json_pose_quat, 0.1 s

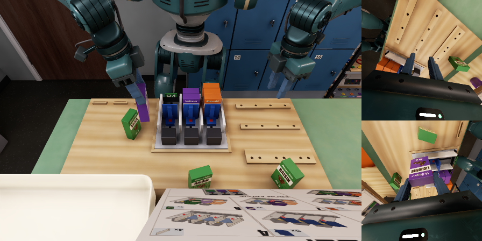R 527 -29 1084, -9 25 -96, -94 -33 0, 55. L 399 330 1043, -1 0 -100, 87 50 -1, 34. Base. Camera 903 164 1447, -63 -15 -76, -21 98 -1
{"right": {"position": [0.527, -0.029, 1.084], "rotation": [0.076, -0.809, 0.572, 0.109], "gripper": 0.055}, "left": {"position": [0.399, 0.330, 1.043], "rotation": [0.004, -0.499, -0.866, 0.001], "gripper": 0.034}, "base": [0.000, 0.000, 0.000]}

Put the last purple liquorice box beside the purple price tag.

{"right": {"position": [0.484, -0.005, 1.104], "rotation": [0.056, -0.892, 0.433, 0.122], "gripper": 0.049}}
